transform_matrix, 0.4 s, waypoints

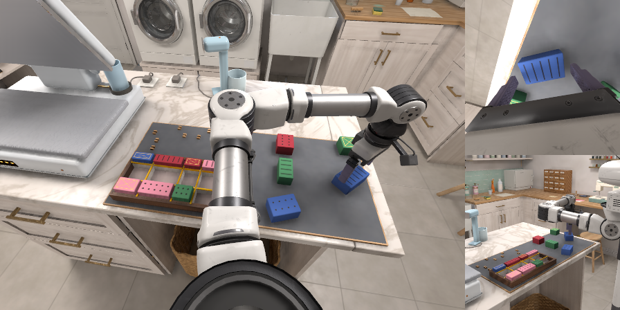R 681 -285 953, 0 0 -100, -68 74 0, 106. Base. Head 9 49. Camera 247 12 1450, 65 10 -75, 15 -99 0
matrix: -0.737 -0.675 -0.002 0.681 -0.675 0.737 0.003 -0.285 0.000 0.004 -1.000 0.953; gripper: 0.106
base: 0.000 0.000 0.000
head: 0.150 0.849

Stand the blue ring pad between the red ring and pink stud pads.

matrix: -0.740 -0.673 -0.002 0.680 -0.673 0.740 0.003 -0.285 0.000 0.004 -1.000 0.932
